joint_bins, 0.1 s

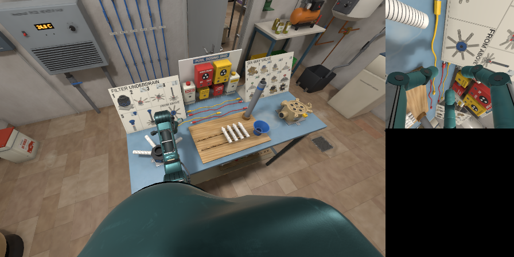R joints 11 22 98 -2 -108 23, 596 -150 990, 66 -42 -62, 49 -39 78, 45, tips 0 -31 153, 27 15 152, -27 15 153. Torso joints 755. Base. Head -26 55. Camera 95 -32 1639, 52 -25 -82, -44 -90 0

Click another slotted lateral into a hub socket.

135 130 124 120 127 108 77 128 128 128 128 128 128 128 128 128 128 128 128 128 128 128
